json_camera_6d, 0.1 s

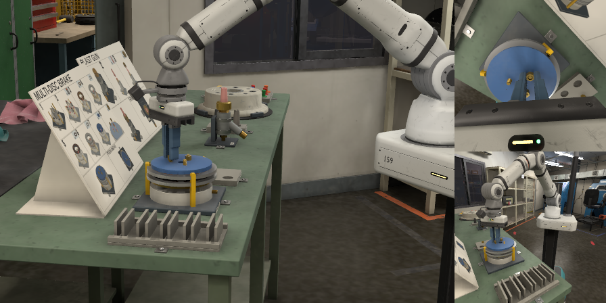R -125 3 1684, -2 96 26, -63 -22 75, 12. Base. Camera 545, 2 -97 -25
{"arm": {"position": [-0.125, 0.003, 1.684], "rotation": [-0.778, 0.148, -0.611, -0.628, -0.218, 0.747], "gripper": 0.012}, "base": [0.000, 0.000, 0.000]}

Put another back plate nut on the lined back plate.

{"arm": {"position": [-0.125, 0.005, 1.683], "rotation": [-0.886, 0.097, -0.454, -0.463, -0.240, 0.853], "gripper": 0.027}, "base": [0.000, 0.000, 0.000]}
